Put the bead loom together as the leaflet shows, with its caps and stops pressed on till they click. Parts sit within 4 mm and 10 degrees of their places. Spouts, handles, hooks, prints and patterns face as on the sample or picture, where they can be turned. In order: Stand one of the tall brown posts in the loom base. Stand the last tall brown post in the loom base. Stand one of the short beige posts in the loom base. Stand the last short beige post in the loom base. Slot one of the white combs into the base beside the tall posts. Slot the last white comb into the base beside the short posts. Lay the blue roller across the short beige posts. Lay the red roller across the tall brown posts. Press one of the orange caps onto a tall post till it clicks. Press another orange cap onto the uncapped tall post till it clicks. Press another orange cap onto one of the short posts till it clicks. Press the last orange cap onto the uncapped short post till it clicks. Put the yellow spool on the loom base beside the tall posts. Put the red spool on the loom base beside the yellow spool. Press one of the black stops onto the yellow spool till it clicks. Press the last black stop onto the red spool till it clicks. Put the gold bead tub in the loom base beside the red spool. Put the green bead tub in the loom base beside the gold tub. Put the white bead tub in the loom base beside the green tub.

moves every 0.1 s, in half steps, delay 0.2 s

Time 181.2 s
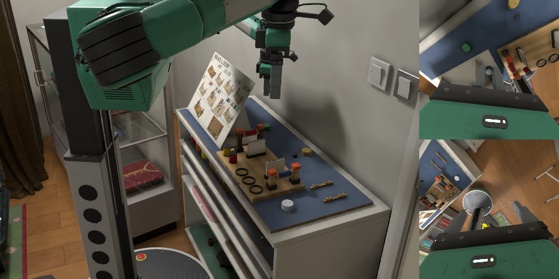C529 R532592467499600499486499401110e464549405 L550672639497600502468501405017e496592709

L433526425500504500500
L420534438498504498500
L410540453498506498500
L407544467498508498500e509530487
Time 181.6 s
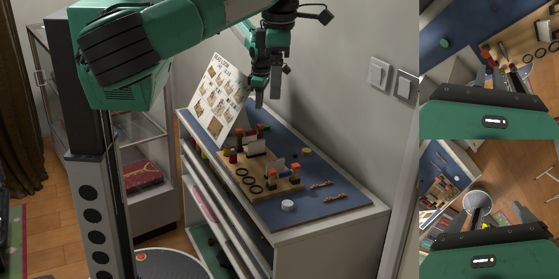C529 R532592467499600499486499401110e464549405 L539677619498600502466501406017e507598702

L412552477498506498500
L421560482498506500500
L443560490498504500500
L466556497
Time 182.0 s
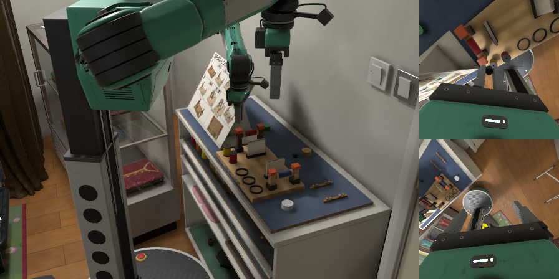C529 R532592467499600499486499401110e464549405 L519687611500600501461501408017e509606699

L484544500500502500500
L494532499
L498526500
L498522502
